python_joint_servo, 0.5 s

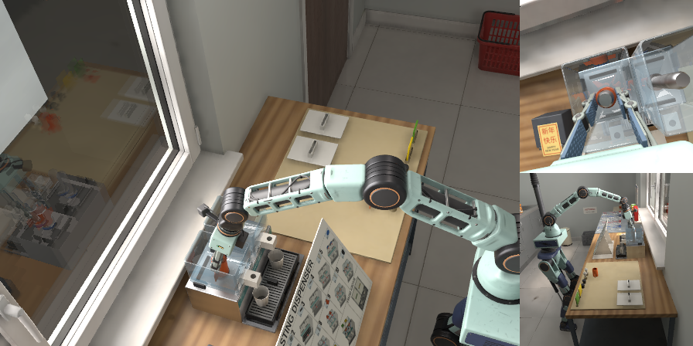R joints -12 54 3 59 -8 51 17, 741 144 203, 29 0 -96, 0 -100 0, 40. Torso joints 416. Base. Camera 203 910 1583, 30 -59 -75, -93 -36 -8
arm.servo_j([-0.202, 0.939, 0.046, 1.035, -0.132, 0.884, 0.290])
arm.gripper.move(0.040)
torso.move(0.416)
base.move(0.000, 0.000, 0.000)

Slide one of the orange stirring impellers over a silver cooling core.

arm.servo_j([-0.202, 0.940, 0.046, 1.039, -0.133, 0.879, 0.291])
arm.gripper.move(0.055)
